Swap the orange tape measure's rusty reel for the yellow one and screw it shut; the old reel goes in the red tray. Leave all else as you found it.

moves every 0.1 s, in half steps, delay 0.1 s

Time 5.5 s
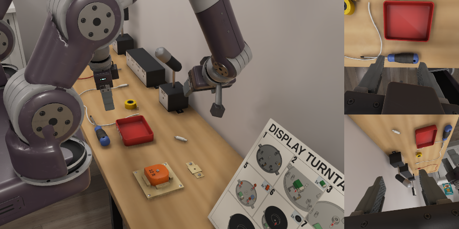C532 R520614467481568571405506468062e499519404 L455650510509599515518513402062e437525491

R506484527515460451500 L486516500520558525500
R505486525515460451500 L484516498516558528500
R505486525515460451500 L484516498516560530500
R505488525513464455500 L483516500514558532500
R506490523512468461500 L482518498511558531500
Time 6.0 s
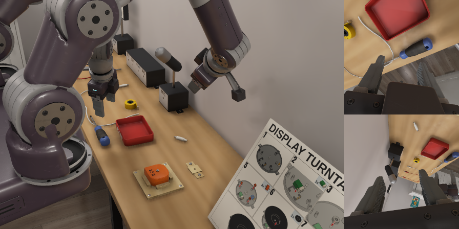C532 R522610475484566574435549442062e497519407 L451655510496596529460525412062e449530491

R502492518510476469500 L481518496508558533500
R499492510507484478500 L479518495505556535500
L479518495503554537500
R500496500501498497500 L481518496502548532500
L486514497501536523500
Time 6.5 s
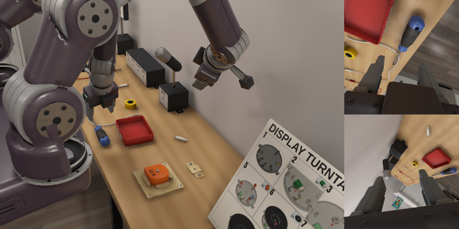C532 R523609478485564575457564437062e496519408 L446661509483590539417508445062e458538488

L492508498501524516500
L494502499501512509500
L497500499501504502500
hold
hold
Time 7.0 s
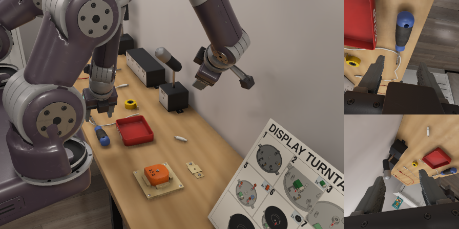C532 R523609479485564575457564436062e496520408 L445662509480588543409500458062e461543486

hold
hold
R496498498 L496498498
L496496498
R496498498
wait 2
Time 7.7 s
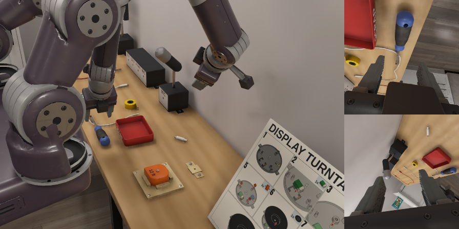C532 R523609478485564575457564436062e496519408 L445662509480588543409500458062e461542486

hold
L496516508500500500494
L495534518
L492550527500498500500
L492556532
L490554528
L491546523
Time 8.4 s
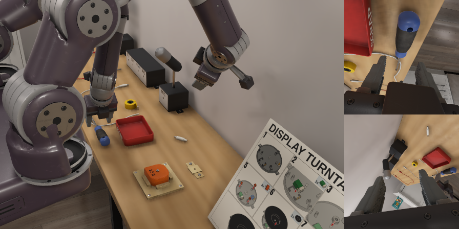C532 R523609478485564575457564437062e496519408 L444672514480588542410500457056e461552493

L491538518
L492530513
L494516506
hold
L497498499
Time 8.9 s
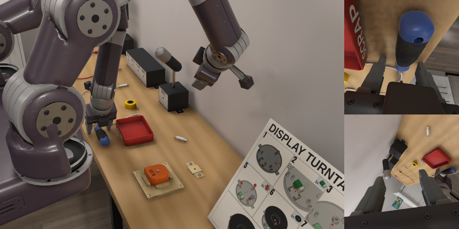C532 R523609478485564575457564436062e496519408 L442682519480588542410500457056e460562499

L497498499500498500460
L499498498500498500460
L499498498500500500460
L499498498500500500490
L499498498500500500490
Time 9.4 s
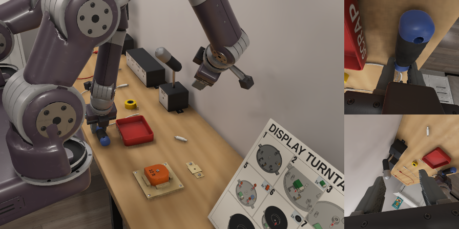C532 R523609478485564575457564436062e496519408 L442682519479588542410500457027e460562499

L499498498500500500490
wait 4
R497508509 L499476498
R496518522502500499500 L503452498501500497500
R494526531 L521436495498500489500
R492528532 L543432493495498482500
R493526529500500500500 L579436488490494468500
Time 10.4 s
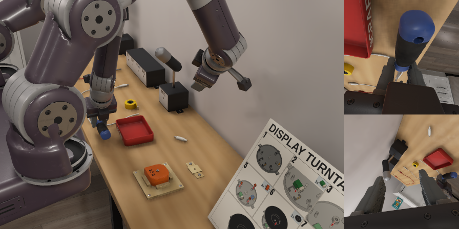C532 R522612483485564575457565437062e497522411 L444673519483589542410503457027e459553498

R494518523 L610442484490492456500
R495510511 L626444483488492450500
L629444483486494447500
L629444483486494447500
L630442482486494447500
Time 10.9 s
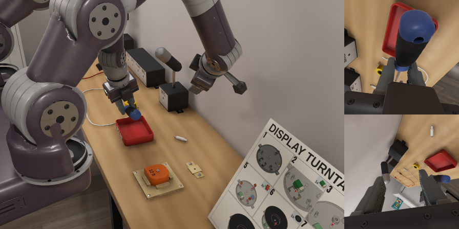C532 R521617488485564575457564437062e498526416 L471658515515593534419531450027e454536491

R499498498 L630440482486492447500
L629440483486492447500
L621440483487494448500
L608446485488496453500
L583458487490496463500
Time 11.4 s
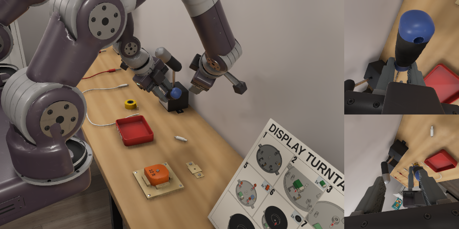C532 R521617488485564575457564437062e498526416 L505643512554580526444557441027e453531486

L555470492495498475500
L528482495497498485500
hold
hold
hold
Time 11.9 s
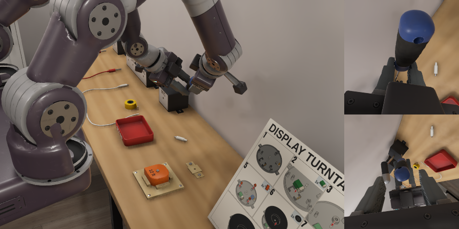C532 R521617488485564575457564437062e498526416 L518636510568569524457564436027e455532484

R493508512
R490518524503500501500
R487528535
R487532542
R487534545502500499500
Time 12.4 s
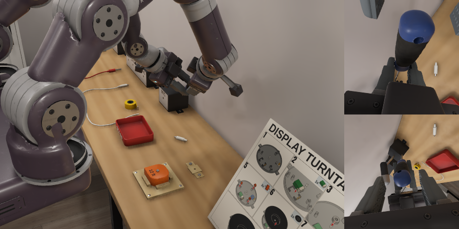C532 R520622494484563576457565437062e499530419 L518636510568569524457564436027e455532484

R487534542
R491528533
R494520523
R496510512
hold
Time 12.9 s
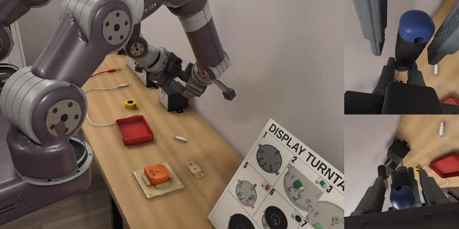C532 R518629503484563576457565438062e499538427 L518636510568569524457564436027e455532484

hold
R498496497500500500460
R499498498500500500460
R499498498500500500460
hold
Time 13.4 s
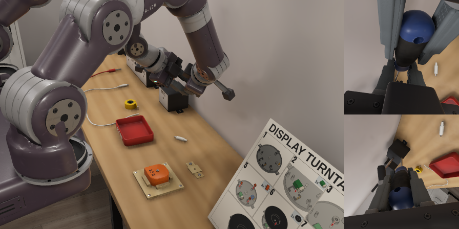C532 R517629503484563576457565438033e499539427 L518636510568569524457564436027e455532484

hold
hold
L498498497500502500536
hold
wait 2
L491490497
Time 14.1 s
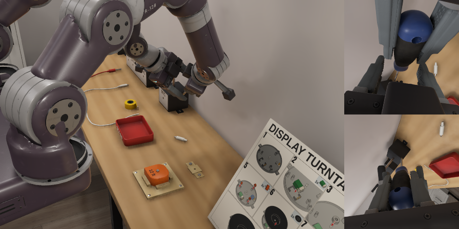C532 R518629503485563576457565438033e499539427 L518636510569569523457564437063e455532485

L478478493
L459460486
L443444480
R495500496497506502500 L435460489499496503511
R493504493492514506500 L435506507499490510500
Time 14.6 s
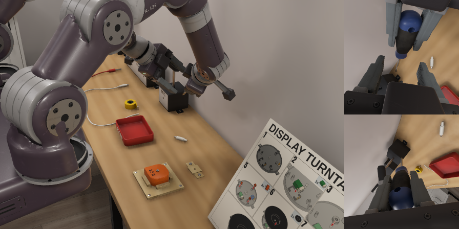C532 R518629503485563576457565438033e499539427 L509628507569569523457564437063e449524482

R488508489483524514500 L443550526497486514500
R483514485476534521500 L452578537497484517500
R481514482473544525500 L459584540498484516500
R479510476473552525500 L460582537498486516500
R480502467475556524500 L467568530499488513500
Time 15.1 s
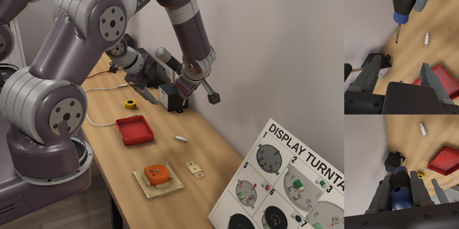C532 R514633500495575566429544445033e494534429 L496644515556577530458557430074e450530489

R483496463481558522500 L476550521499490510500
R488492465485562520500 L483530511500492507500
R492492462486564519500 L492512503
R490490461491564518500
R490488461494564516500
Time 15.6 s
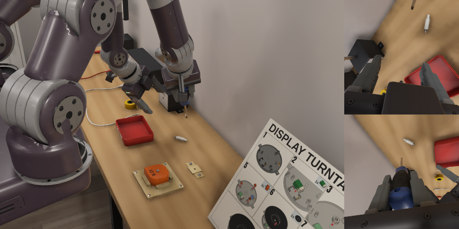C532 R511632491512585551403521488033e485526428 L491654520549581532459554426074e452539494

R490490461496564515500
R490490461497564514500
R492490462500566514500
R492490462503566515500
R492490462504564514500
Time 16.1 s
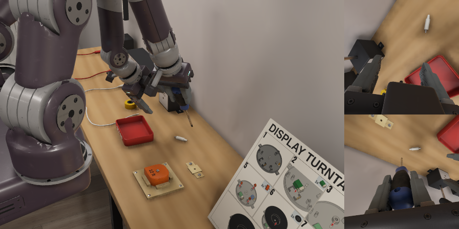C532 R509629481526589537411507546033e476524422 L491654519549581532459554426074e453539494

R490490463503564512500
R491490465504566514500
R490490468507566514500
R492492470507564514500
R489494469507564514500
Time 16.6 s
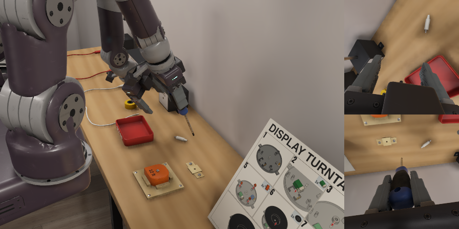C532 R507627472532592523452494588033e470525415 L491654520549581532459554426074e453539494

R487494470509566513500
R487494470509566513500
R488496472507564514500
R488496475507564514500
R486498476508564516500
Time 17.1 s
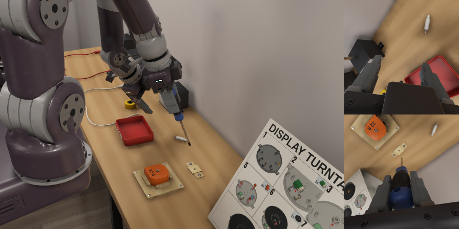C532 R504627465530595511512485598033e468524413 L491654519549581532459554426074e453539494

R484498477508564516500
R484498477508564516500
R483500478507564517500
R480502477505564518500
R479504480505562518500
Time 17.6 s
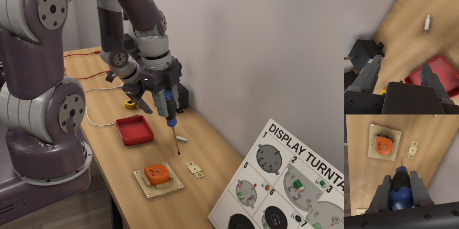C532 R500627459518598502567486573033e469523412 L491654519549581532459554426074e453539494

R481506482503560519500
R482506483503556519500
R486504486503548515500
R488502489502534511500
R493500493502520506500
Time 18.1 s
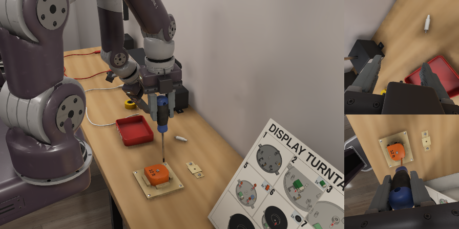C532 R496629455502600500595498530033e471523411 L491654520549581532459554426074e453539494

hold
hold
hold
R488518508500500500500
R480538516
R485536513
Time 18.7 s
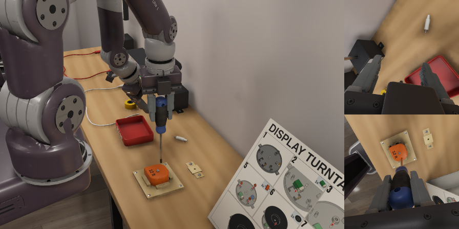C532 R495630455500600500597500525033e472524412 L491654519549581532459554426074e453539494

R493522504
R497512499
R498510497
R498510497
R499512498
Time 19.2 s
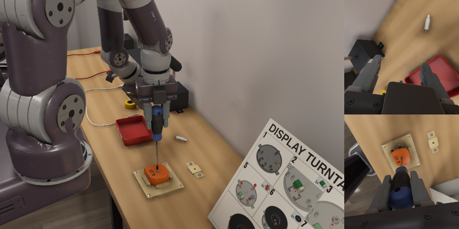C532 R493637457500600500597500525033e472528416 L491654519549581532459554426074e453539494

R499508498
hold
hold
R501506497501452502500e501510497 Le502500499
R501504497501402502500
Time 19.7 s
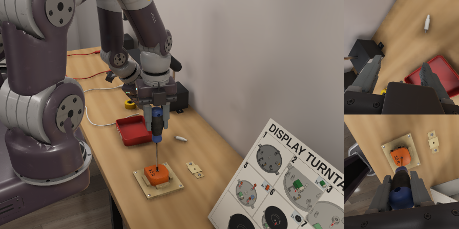C532 R493638457500600500597500525033e472529416 L491654519549581532459554426074e453539494

R499504498500382500500
R500504500500380500500
R500504500500380500500
R500504500501380502500
R500504500503378501500
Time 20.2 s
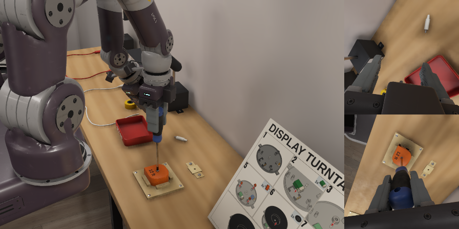C532 R493638457500600499533501594033e473529416 L491654519549581532459554426074e453539494

R500504500503388501500
R498504501502428499500
hold
hold
hold
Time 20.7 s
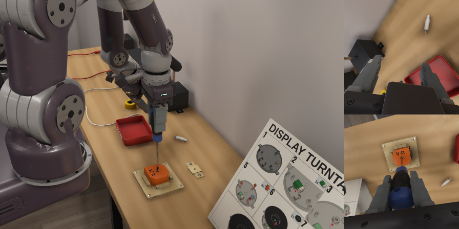C532 R493638457500600499459501591033e473529417 L491654519549581532459554426074e453539494

R498504497503454501500
R498504494503410501500
R498504494503392501500e497506492 Le501500502
R498504497501390502500
R499504498501390502500
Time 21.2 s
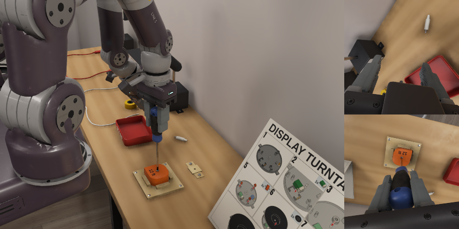C532 R493638457500600500420500560033e472529416 L491654519549581532459554426074e453539494

R499504498501390502500
R497504499501390502500
R497504499500390500500
R497504499501390502500
R499504498501390502500
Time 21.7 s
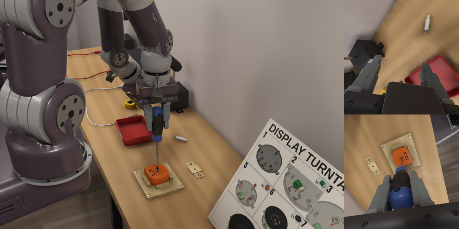C532 R493638457500600499406500465033e472529416 L491654519549581532459554426074e453539494

R499504498501390502500
R497504499501390502500
R496504498501390502500
R496504498501388502500e498508497 Le501500502
R496504498501388502500
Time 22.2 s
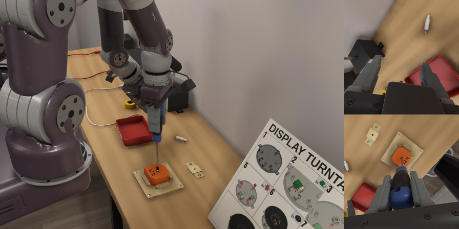C532 R493637457500600499478500402033e473529416 L491654519549581532459554426074e453539494

R496504498501390502500
R496504498501390502500
R497502499499400503500
R499494498501440502500
R498486497501492502500
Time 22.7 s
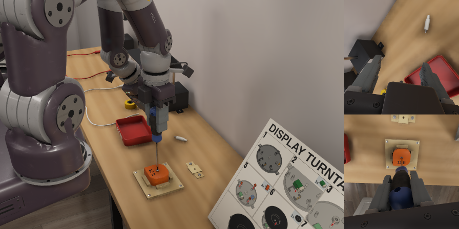C532 R493637457501600500569499428033e472529416 L491654519549581532459554426074e453539494

R498486497500552500500
R498492497500596500500
R499498498502616499500
R499498498502620499500
R499498498500622500500
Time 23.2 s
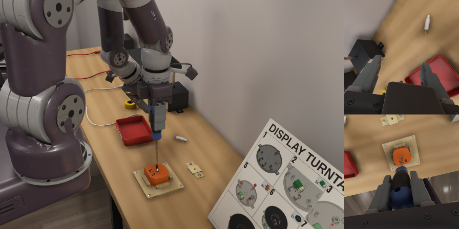C532 R493636457500600500526500403033e472528415 L491654519549581532459554426074e453539494

R499498498500622500500
R499498498499622498500
R498498497499622498500e498506497 Le501500502
R498498497500622500500
R498498497502622499500
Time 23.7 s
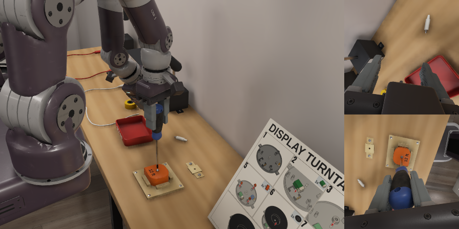C532 R493636457500600500424500435033e472528415 L491654520549581532459554426074e453539494

R499498498502622499500
R499498498500622500500
R498500497500620500500
R499498498502622499500
R499498498502622499500
